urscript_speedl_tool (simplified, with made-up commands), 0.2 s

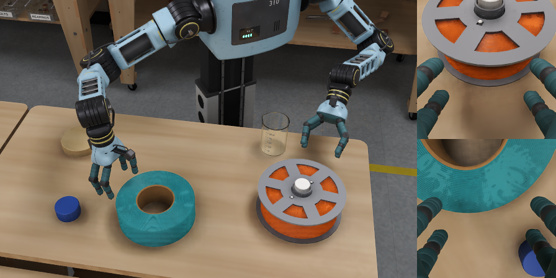R -244 983 903, 14 99 -7, -52 1 -85, 83, tips 19 -50 131, 19 49 131, -19 50 131, -19 -50 131. L 308 988 1029, -35 54 -76, -90 1 43, 80, tips 19 48 131, 19 -48 131, -19 -48 131, -19 48 131. Base. Camera 1089, 0 68 73, 100 1 0

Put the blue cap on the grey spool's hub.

right: speedl(in_tool([-0.167, 0.163, 0.029, -0.03, -0.27, 0.16]), a=5)
right: rq_move(66)
right: set_thumb([0.000, 0.000, 0.000])
right: set_index([0.000, 0.000, 0.000])
right: set_middle([0.000, 0.000, 0.000])
right: set_ring([0.000, 0.000, 0.000])
left: speedl(in_tool([0.000, 0.000, 0.000, 0.00, 0.00, 0.00]), a=5)
left: rq_move(71)
left: set_thumb([0.000, 0.000, 0.000])
left: set_index([0.000, 0.000, 0.000])
left: set_middle([0.000, 0.000, 0.000])
left: set_ring([0.000, 0.000, 0.000])
set_base([0.000, 0.000, 0.00])
